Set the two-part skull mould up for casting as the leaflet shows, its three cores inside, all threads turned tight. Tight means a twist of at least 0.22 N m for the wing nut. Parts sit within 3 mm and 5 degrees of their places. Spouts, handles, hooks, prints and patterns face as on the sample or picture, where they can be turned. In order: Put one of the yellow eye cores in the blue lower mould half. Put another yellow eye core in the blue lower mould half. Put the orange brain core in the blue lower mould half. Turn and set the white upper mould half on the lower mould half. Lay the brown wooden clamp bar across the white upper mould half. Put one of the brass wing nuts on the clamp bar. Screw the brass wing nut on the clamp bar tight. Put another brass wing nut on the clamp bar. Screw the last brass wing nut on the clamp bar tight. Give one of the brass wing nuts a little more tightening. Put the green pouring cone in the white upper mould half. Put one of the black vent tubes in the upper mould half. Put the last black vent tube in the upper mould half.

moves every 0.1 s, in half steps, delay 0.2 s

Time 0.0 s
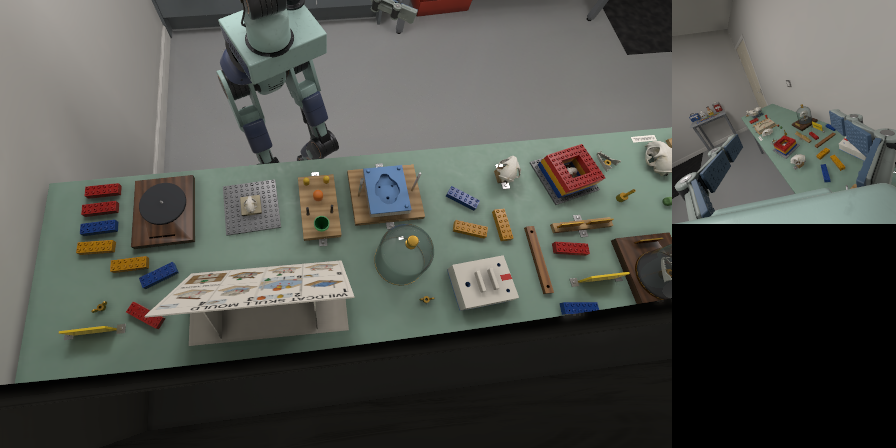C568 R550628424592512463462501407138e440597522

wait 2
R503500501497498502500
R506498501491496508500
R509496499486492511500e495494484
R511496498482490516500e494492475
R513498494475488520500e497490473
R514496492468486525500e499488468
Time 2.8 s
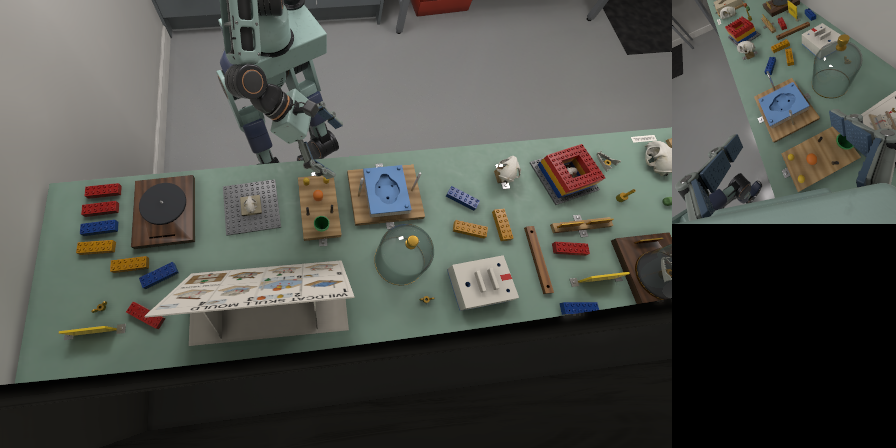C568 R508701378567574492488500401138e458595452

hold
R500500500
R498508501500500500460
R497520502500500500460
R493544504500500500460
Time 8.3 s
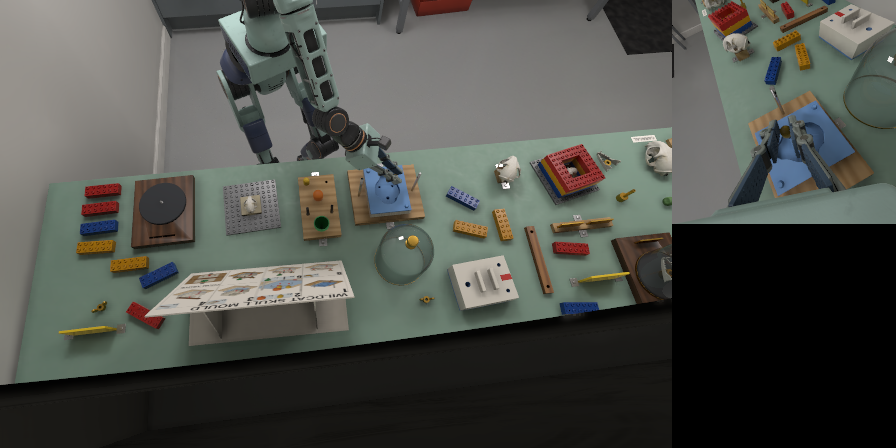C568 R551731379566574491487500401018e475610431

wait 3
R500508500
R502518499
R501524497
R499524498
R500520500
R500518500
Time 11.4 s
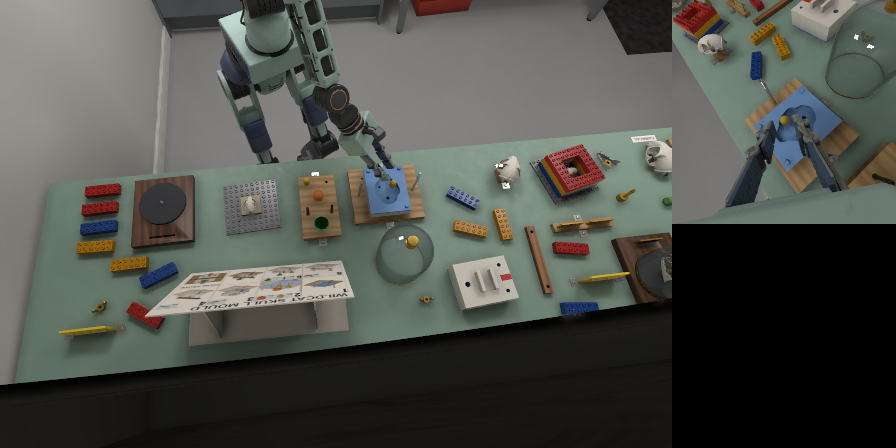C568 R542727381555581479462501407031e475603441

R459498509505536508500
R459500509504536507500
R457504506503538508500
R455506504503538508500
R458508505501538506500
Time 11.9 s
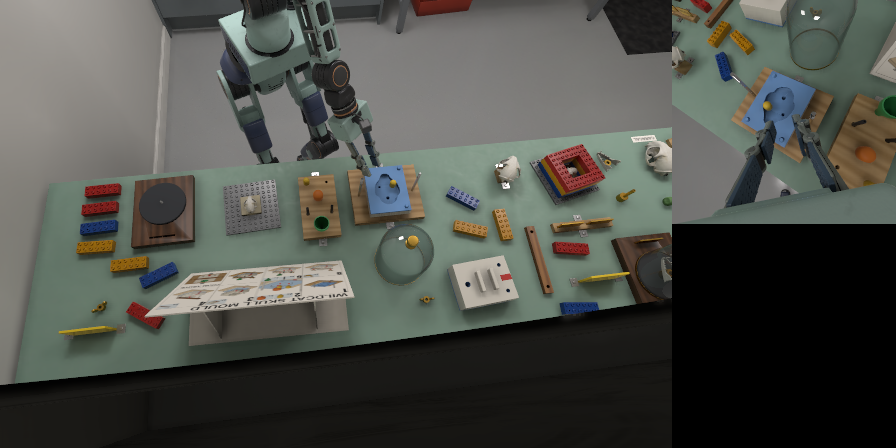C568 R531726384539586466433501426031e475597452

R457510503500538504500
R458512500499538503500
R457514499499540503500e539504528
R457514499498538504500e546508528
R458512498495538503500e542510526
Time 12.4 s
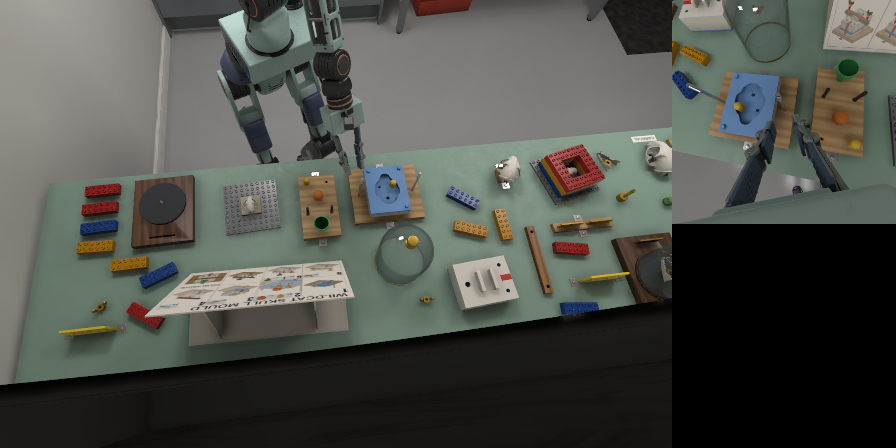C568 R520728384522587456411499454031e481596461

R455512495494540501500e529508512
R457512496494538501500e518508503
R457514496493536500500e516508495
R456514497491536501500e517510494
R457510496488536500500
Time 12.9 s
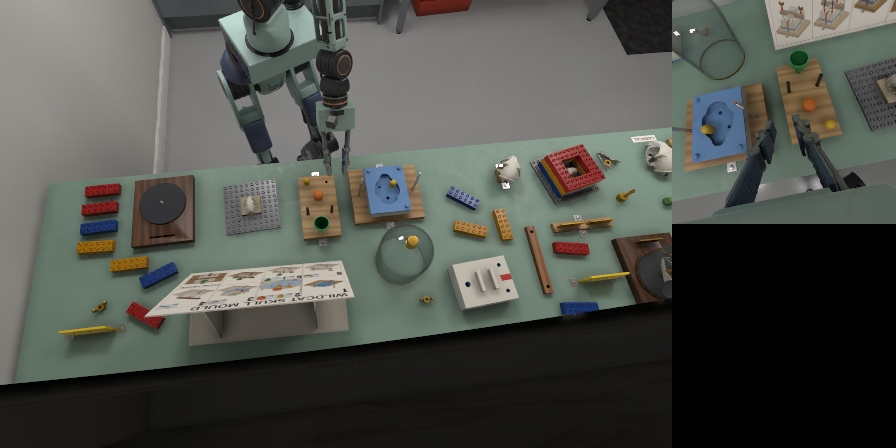C568 R508731383504585447401497488031e490597465

R457510496487538499500
R457508496486536500500
R456508494486534500500
R460508497488530500500
R465506496491526501500
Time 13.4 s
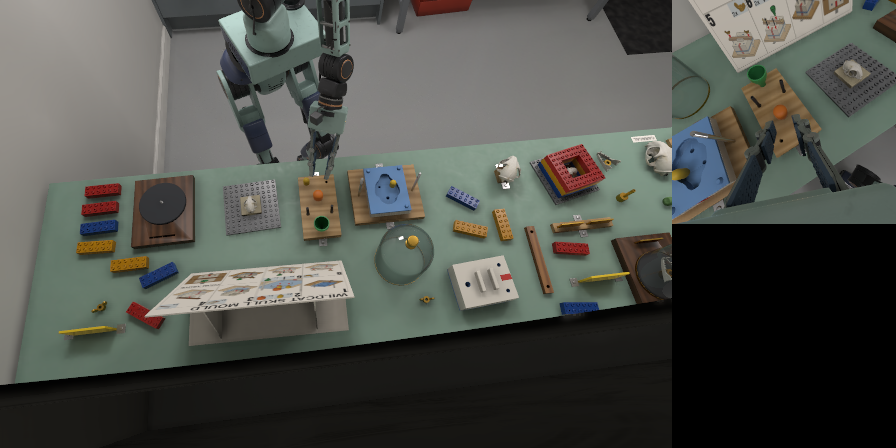C568 R497733382485578440402498522031e495600463

R469506496494516501500
R475506497497508502500
R483504499
hold
hold
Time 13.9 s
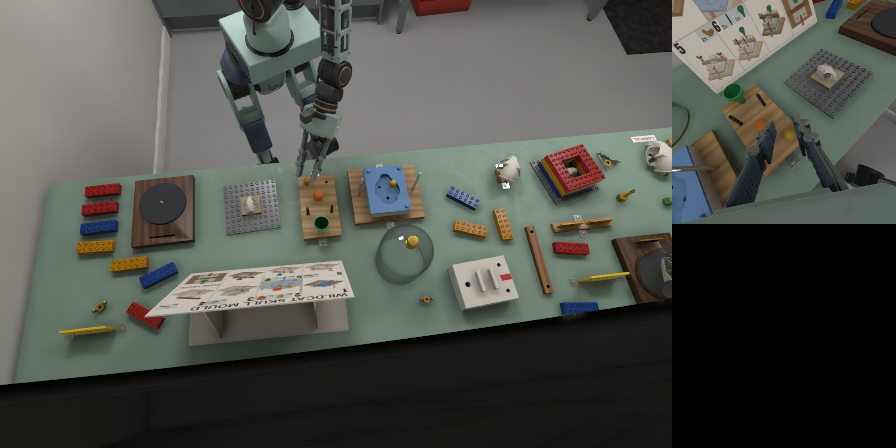C568 R488735382474574438407499538031e499603461

hold
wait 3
R500508500499500498500
R499518498
R499526498
R499530498502500499500
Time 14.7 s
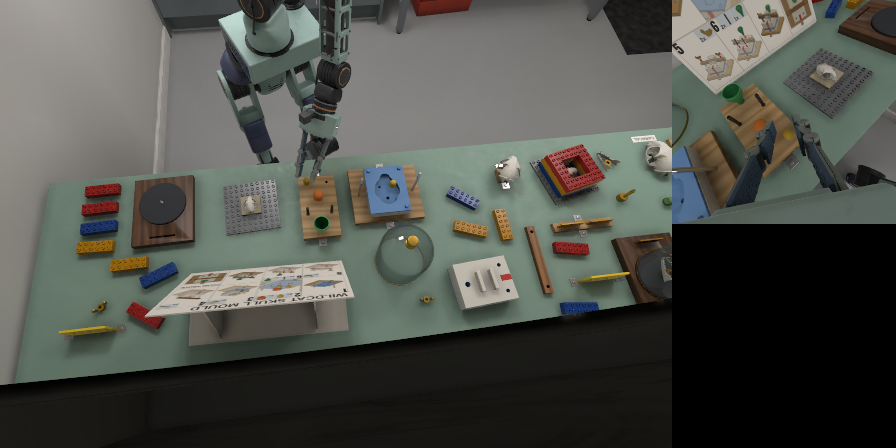C568 R488736381475574438407500538031e500604461

R500526500
R500516500
hold
R500502500
hold
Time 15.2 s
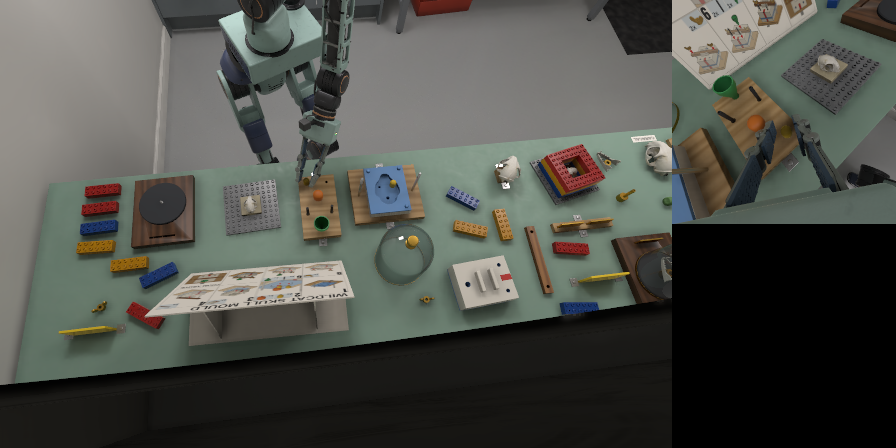C568 R488742381475575438407500538031e504608456

R500500500500500500484
R500500500
hold
hold
hold
hold
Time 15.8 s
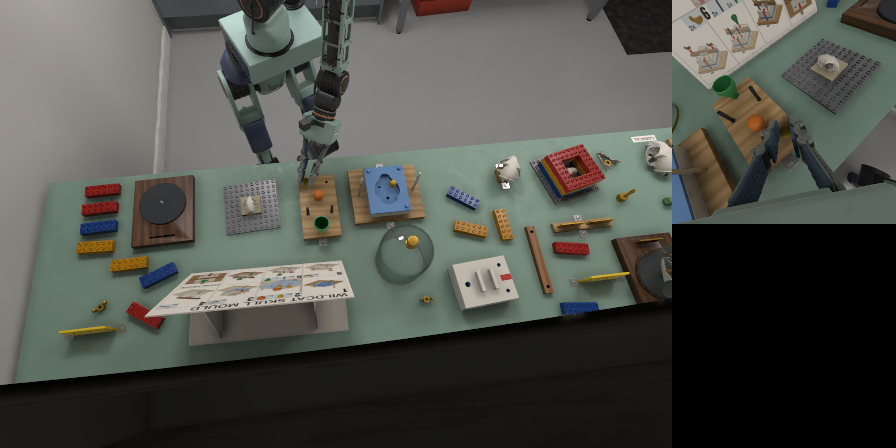C568 R488742381475575438407500538018e504608456

R500488500
R503474501
R515458498
R533450493
R557452497
R575462503
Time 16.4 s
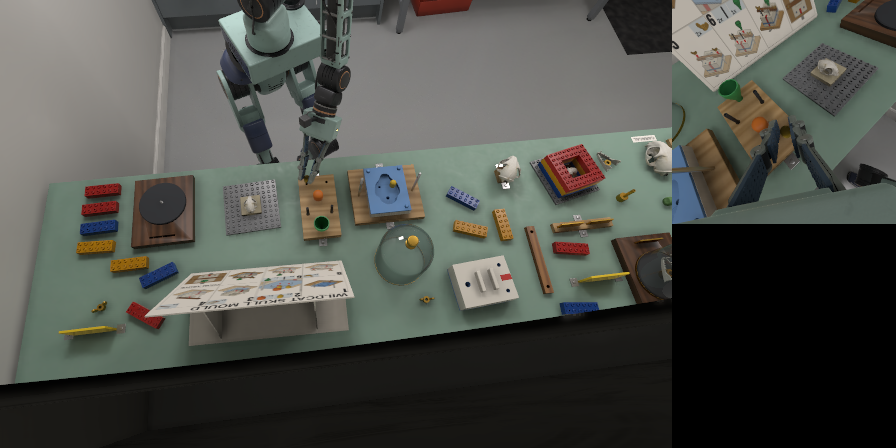C568 R489737381475575438407500538018e501605460

R592474508
R599488511
R602500512
R602508509
R604512501
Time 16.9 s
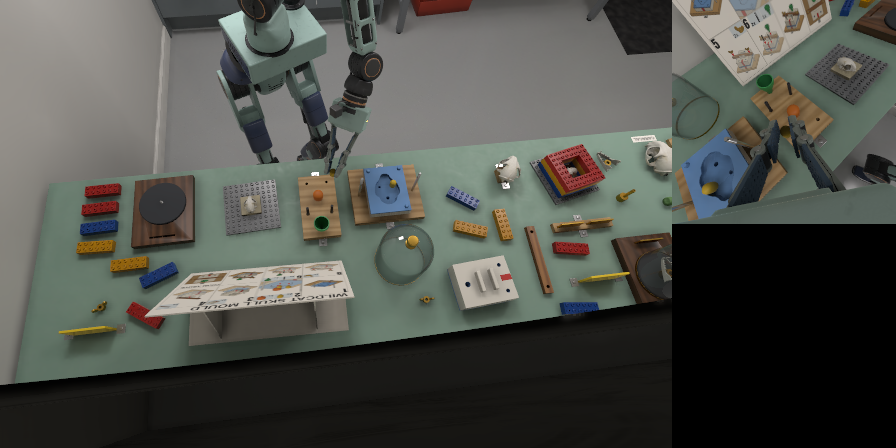C568 R510728382475575438408500538018e500603465

R600512494
R583508486499500498500
R565506480
R545504481
R525502487
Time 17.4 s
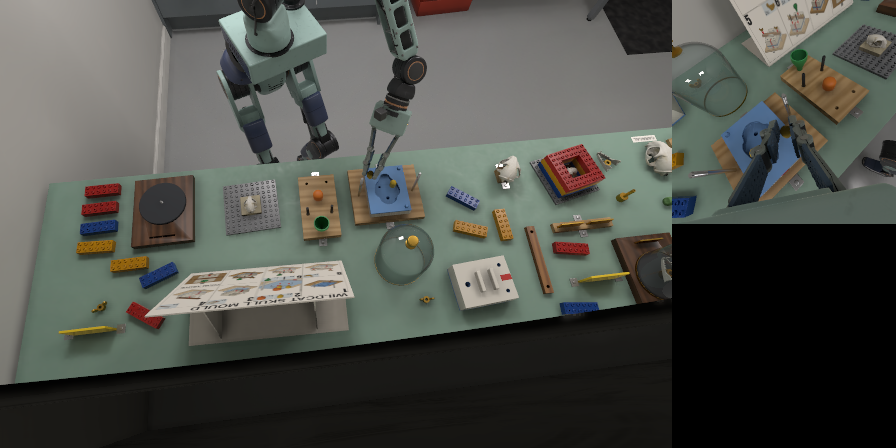C568 R536730381474574438408500539018e512611462

R510500494
hold
hold
hold
hold
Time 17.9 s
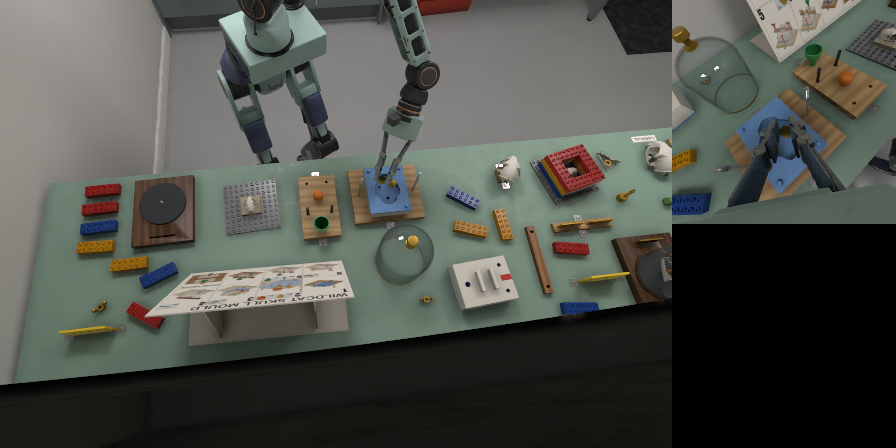C568 R543731378475574438408501538018e514615460

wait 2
R499508498
R498516497
R497522495
R498522497501500502500
R499520498
R500518500
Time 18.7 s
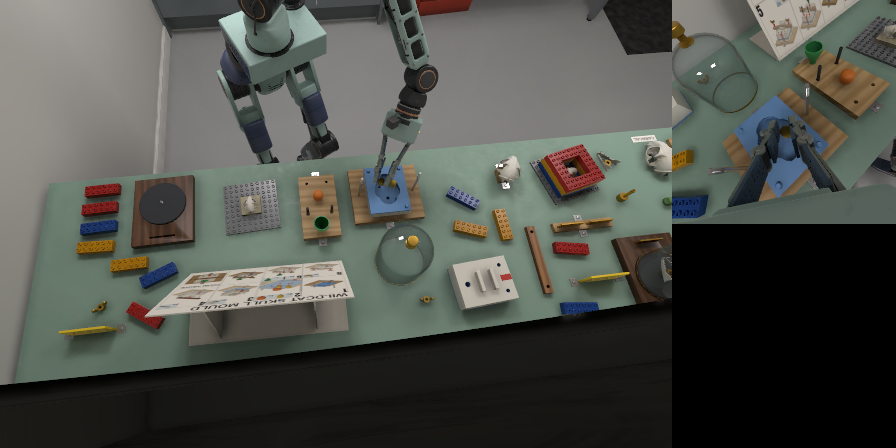C568 R543734378475574438408501538018e516616459

R500514500
R498512501
hold
R500502500
R500502500500500500500
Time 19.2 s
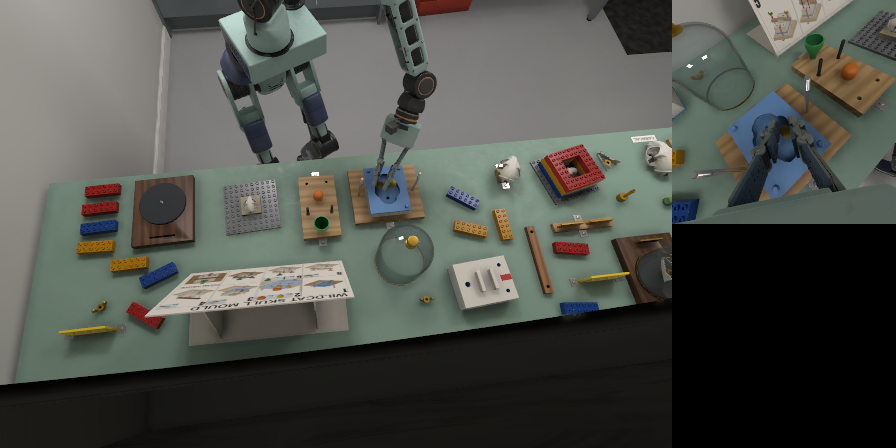C568 R542738378474574438408500538018e518619458

hold
hold
R500502500500500500510
hold
hold
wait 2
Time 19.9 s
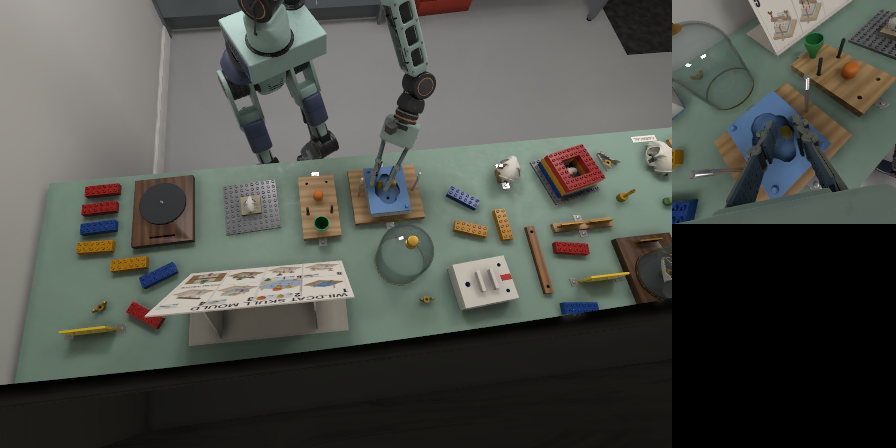C568 R542738378474574438408500538028e518619458

hold
R500486500
R498470501500500500516e488482510
R486454504
R471446506
R452442499
R440444488
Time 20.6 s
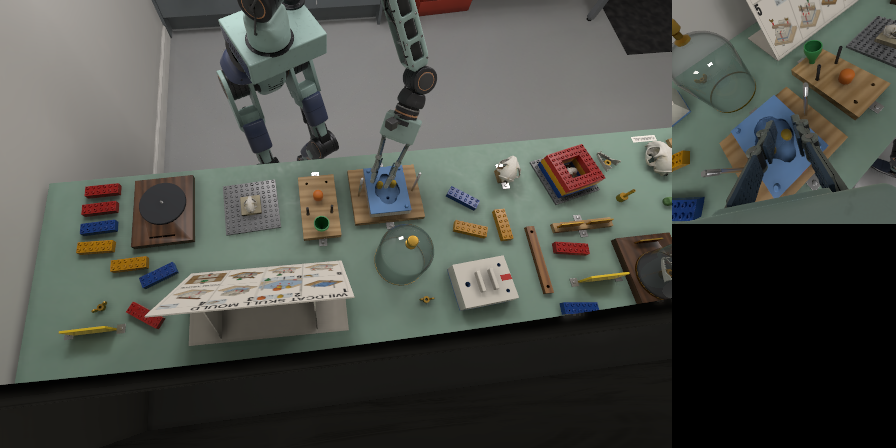C568 R541733378474574438408500538028e515615460

R434460466
R430482449498500501500
R424502453
R416514468
R411526485
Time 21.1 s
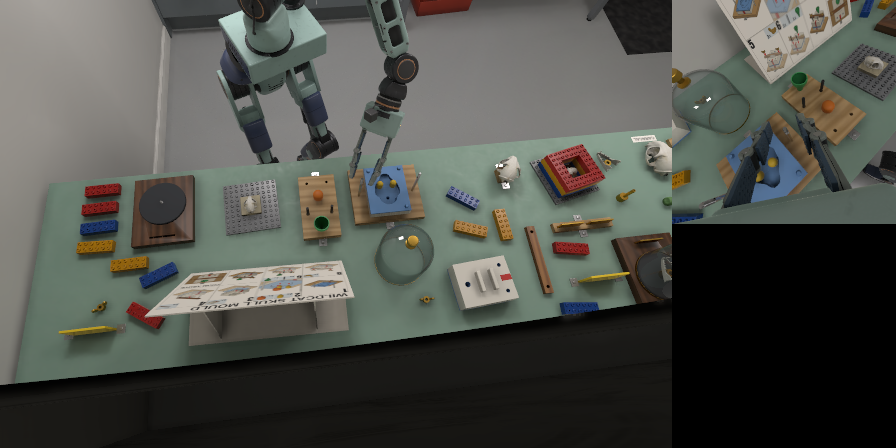C568 R525721372475574438407500538044e503606460

R412534499
R422542507
R441542511498500501500
R460536508
R480524506
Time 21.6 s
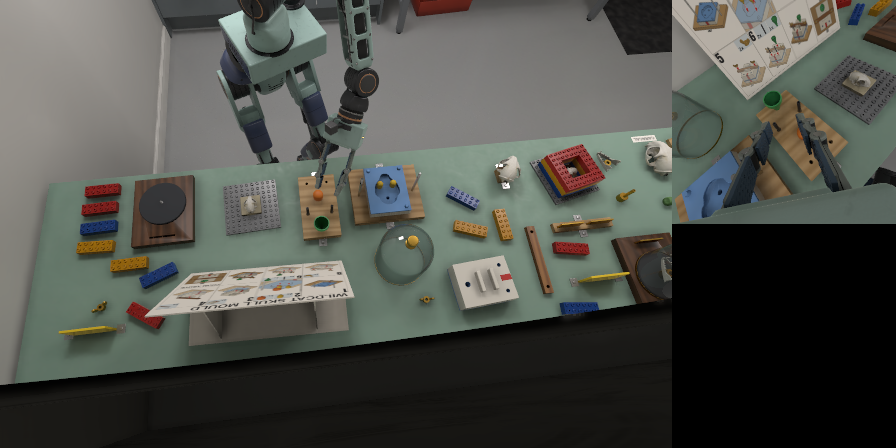C568 R503728369475574437407500538044e501605459

R489510502
hold
R500500500
hold
hold
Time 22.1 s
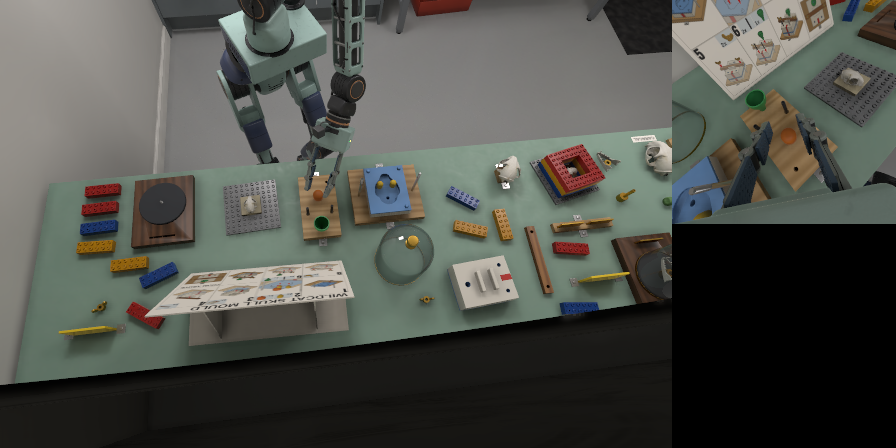C568 R497734370474573437407500538044e505608458

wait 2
R500510500e514510500
R500520500501502502500
R503528501
R500532500
R500528500
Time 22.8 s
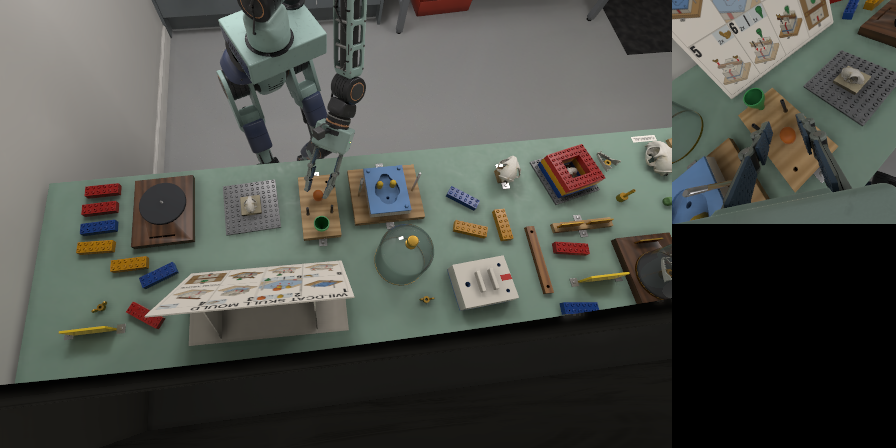C568 R497736370474573437408500538044e507609458

R500520500
hold
hold
hold
R500500500500500500482
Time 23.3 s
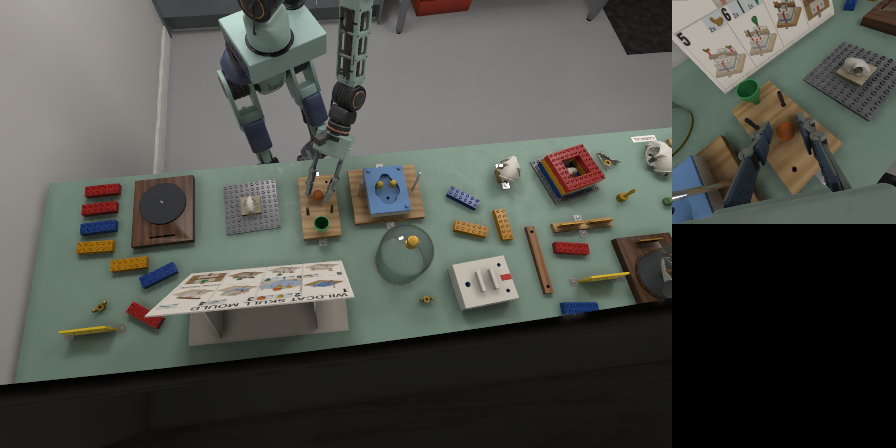C568 R497742370473573437408499539044e512614456

hold
hold
hold
hold
hold
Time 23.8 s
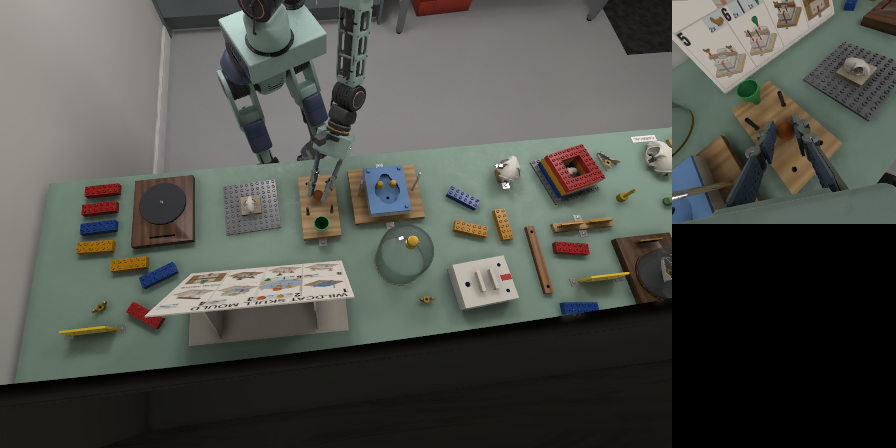C568 R497742370473573437408499539029e512614456

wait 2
R500486500
R503470501
R511454498
R525446494
R547446489
R570452484
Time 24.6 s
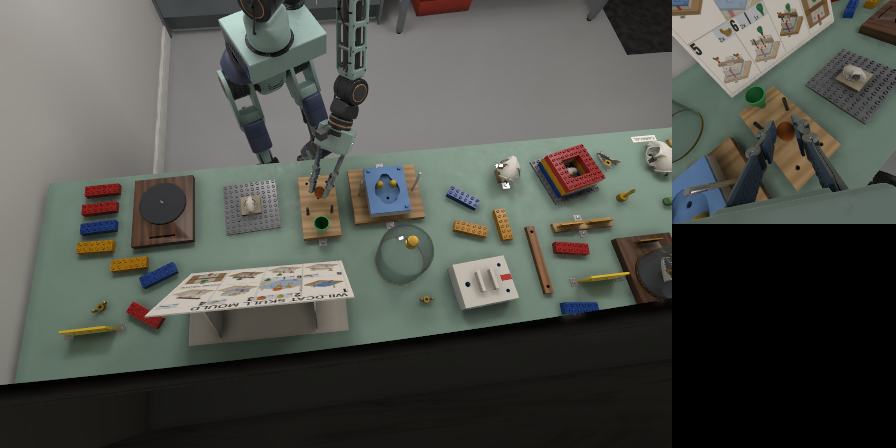C568 R499735370473573437408499539029e508610457

R591458483
R601464484
R606470488499498498500
R605480494
R599496504
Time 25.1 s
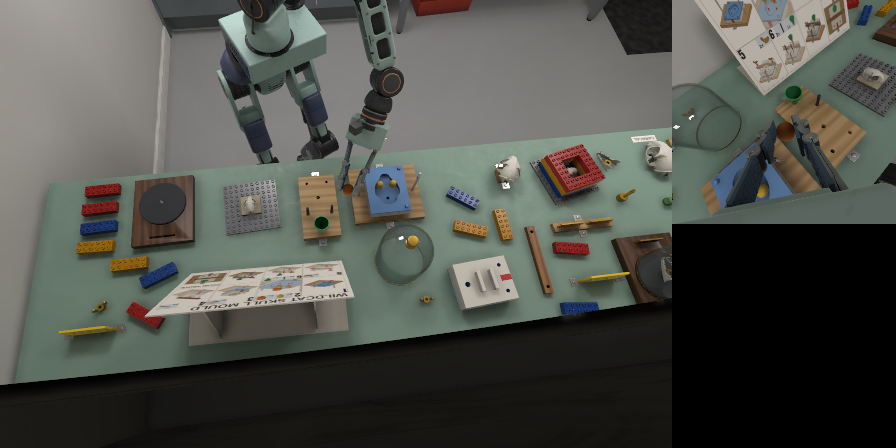C568 R521723366473573438408499539029e504607457

R593516513
R574534517
R557542519
R537536514
R522524510
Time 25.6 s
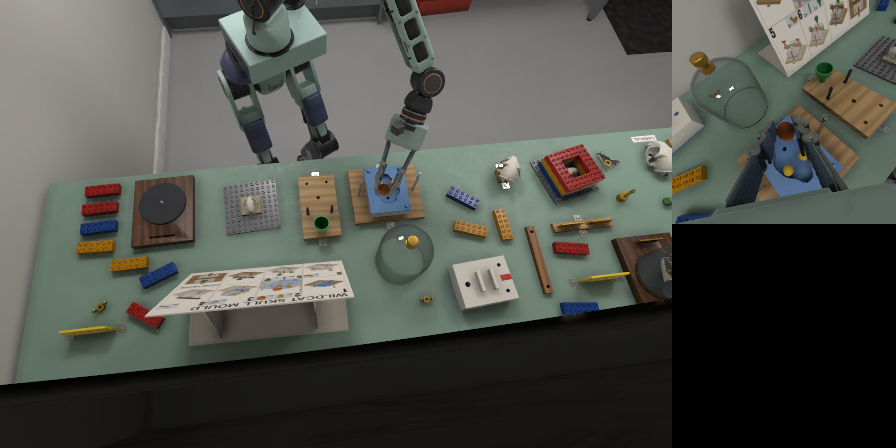C568 R545726368474573437408499538029e513615455

R509510504
hold
hold
hold
hold
hold
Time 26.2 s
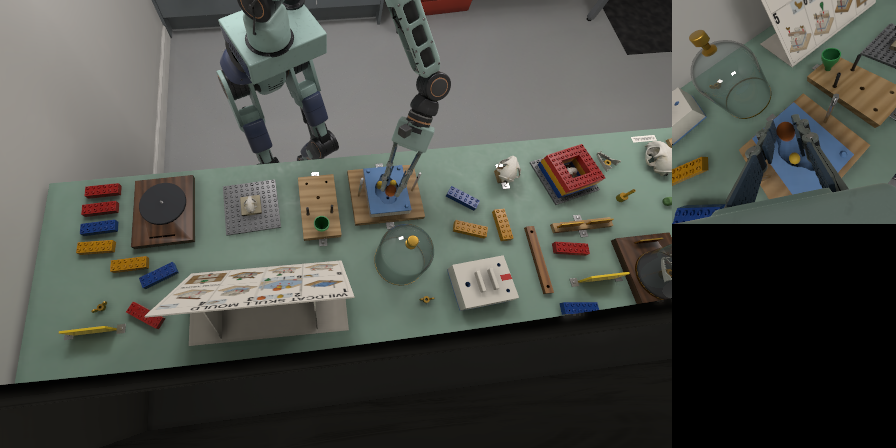C568 R549730369474573437408500538029e518620455

hold
R500510500
R500520500
R499524498498500501500
R499522498
R500520500
R500518500
